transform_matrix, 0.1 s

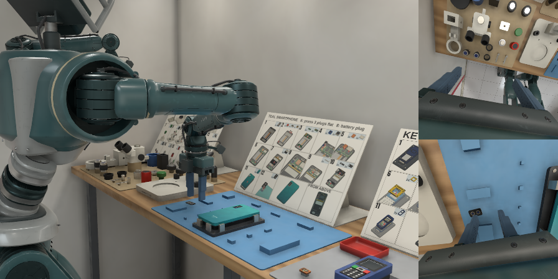R 425 -23 38, 0 0 -100, 9 -100 0, 42. L 366 430 296, 0 0 -100, 0 -100 0, 110. Base. Camera -278 -1026 415, 59 79 -17, 80 -60 1
right matrix: 0.996 0.093 -0.002 0.425 0.093 -0.996 -0.005 -0.023 -0.003 0.005 -1.000 0.038; gripper: 0.042
left matrix: 1.000 0.001 0.000 0.366 0.001 -1.000 0.000 0.430 0.000 0.000 -1.000 0.296; gripper: 0.110
base: 0.000 0.000 0.000

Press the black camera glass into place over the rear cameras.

right matrix: 0.994 0.107 -0.002 0.427 0.107 -0.994 -0.004 0.002 -0.002 0.004 -1.000 0.028
left matrix: 1.000 0.001 0.000 0.365 0.001 -1.000 0.000 0.430 0.000 0.000 -1.000 0.295
